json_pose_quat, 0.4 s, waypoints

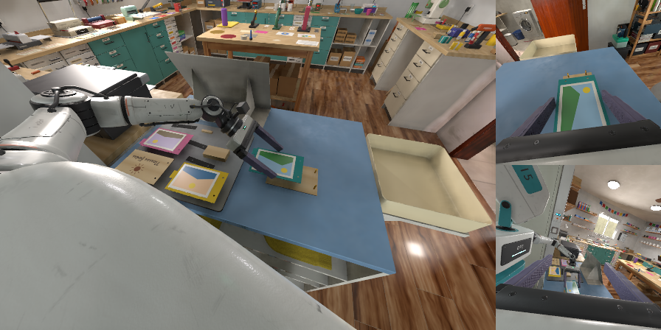R 425 -228 450, 2 100 -7, 99 0 16, 128. L 494 170 60, 23 -77 -60, -96 -29 0, 115. Base. Head 34 50. Camera 135 43 472, 54 36 -76, 55 -83 0
{"right": {"position": [0.425, -0.228, 0.450], "rotation": [0.439, -0.479, -0.552, -0.522], "gripper": 0.128}, "left": {"position": [0.494, 0.170, 0.060], "rotation": [0.269, 0.717, -0.533, 0.360], "gripper": 0.115}, "base": [0.000, 0.000, 0.000], "head": [0.587, 0.868]}

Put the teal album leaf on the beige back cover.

{"right": {"position": [0.425, -0.227, 0.450]}, "left": {"position": [0.499, 0.151, 0.055], "rotation": [0.268, 0.717, -0.533, 0.362], "gripper": 0.107}, "head": [0.587, 0.867]}
